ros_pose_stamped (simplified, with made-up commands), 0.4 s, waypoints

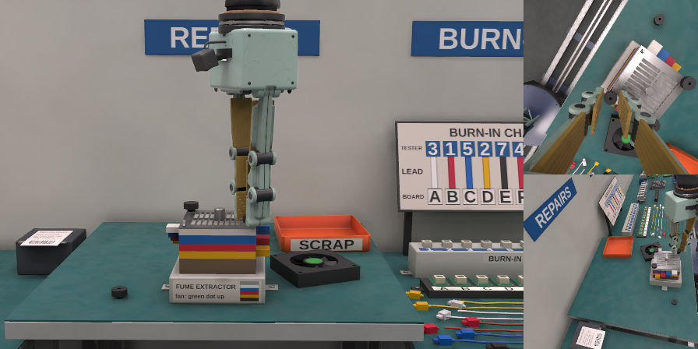R 636 -290 138, 0 0 -100, 45 -89 0, 28. Base. Camera 613 602 334, 1 -99 -17, -100 -1 0
pose: {position: {x: 0.6361, y: -0.2901, z: 0.1379}, orientation: {x: -0.973, y: -0.231, z: 0.001, w: 0.001}}
gripper: {position: 0.0277}
base: {forward: 0.0000, left: 0.0000, turn_left: 0.000}

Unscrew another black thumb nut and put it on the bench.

pose: {position: {x: 0.6361, y: -0.2900, z: 0.1380}, orientation: {x: -0.973, y: -0.231, z: 0.001, w: 0.001}}
gripper: {position: 0.0187}
